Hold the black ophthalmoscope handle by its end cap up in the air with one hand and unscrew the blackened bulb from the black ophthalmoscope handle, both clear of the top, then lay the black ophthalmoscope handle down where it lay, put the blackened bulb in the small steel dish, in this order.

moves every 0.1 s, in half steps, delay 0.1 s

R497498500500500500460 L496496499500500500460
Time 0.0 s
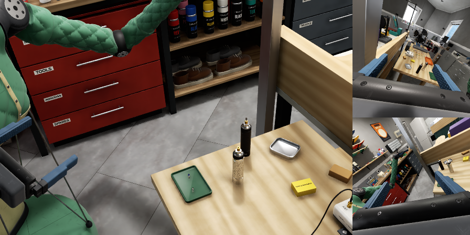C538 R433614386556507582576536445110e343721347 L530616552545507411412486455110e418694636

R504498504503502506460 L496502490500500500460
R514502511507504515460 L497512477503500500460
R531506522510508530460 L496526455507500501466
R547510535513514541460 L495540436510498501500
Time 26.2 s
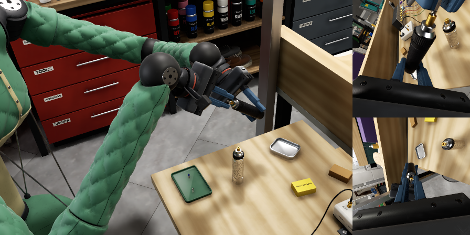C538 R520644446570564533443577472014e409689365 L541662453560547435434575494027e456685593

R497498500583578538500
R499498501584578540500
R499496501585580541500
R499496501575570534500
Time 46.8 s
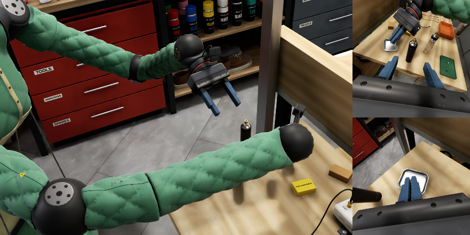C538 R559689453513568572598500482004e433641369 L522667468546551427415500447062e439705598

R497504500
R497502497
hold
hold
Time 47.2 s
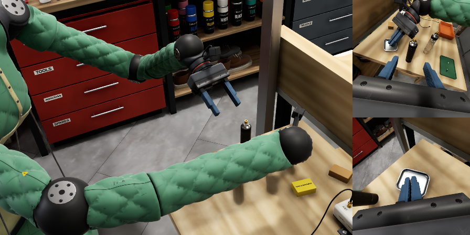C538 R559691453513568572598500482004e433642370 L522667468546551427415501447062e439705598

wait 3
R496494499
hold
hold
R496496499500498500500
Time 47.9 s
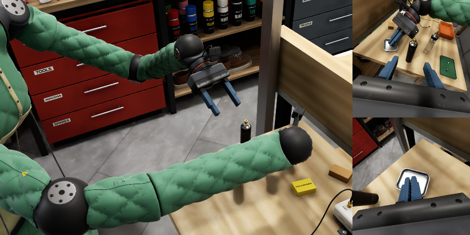C538 R559691453513568572598500482004e433641369 L522667468546551427415500447062e439705598

hold
R499496499500500500511
R499496499
hold
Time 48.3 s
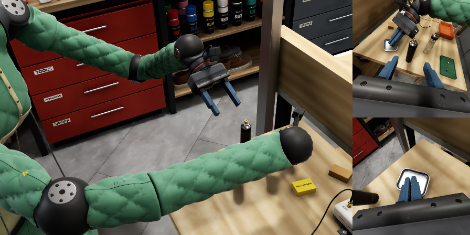C538 R559691453512568572599500483015e433641370 L522667468546551427415500447062e439705598

hold
R497494497
R496484493
R494470489
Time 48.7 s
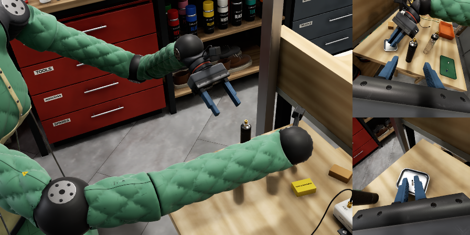C538 R559690453512568572599500483015e433641369 L522667468546551427415500447062e439705598

R493448479
R491432469
R491420458
R491418449
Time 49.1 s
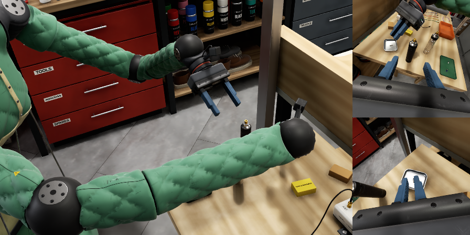C538 R558678447513568572598500483015e431635364 L522667468546551427415500447062e439705598

R489420451
R489428453
R491444466
R494462477
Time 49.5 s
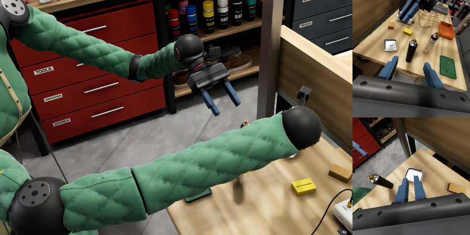C538 R556663438513568572598500483015e428629359 L522667468546551427415501447062e439705598

R496480487
hold
hold
hold
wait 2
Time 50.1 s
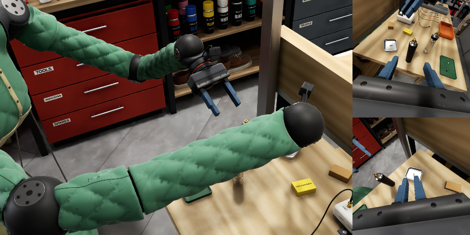C538 R556661436512568572599500483015e428628358 L522667468546551427415501447062e439705598

R496498501
hold
hold
hold
hold
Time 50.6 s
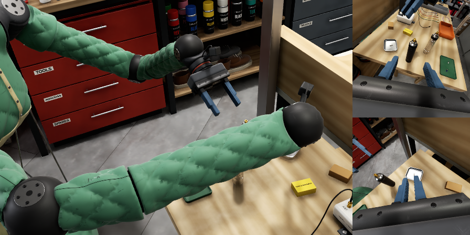C538 R556662437512568572599500483015e428628358 L522667468546551427415500447062e439705598

hold
R497496500
hold
hold
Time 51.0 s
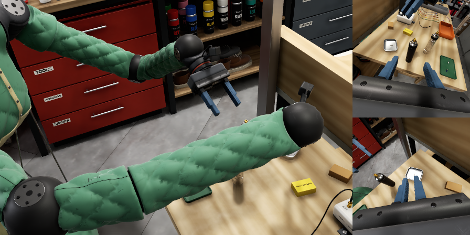C538 R556662437512568572599500483015e428628358 L522667468546551427415501447062e439705598

hold
hold
hold
hold
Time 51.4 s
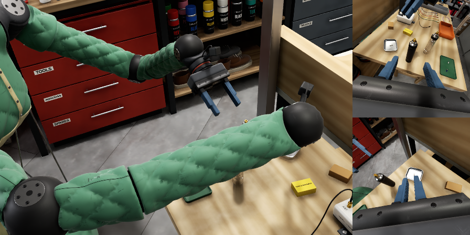C538 R556662437512568572599500483015e428628358 L522667468546551427415501447062e439705598

done
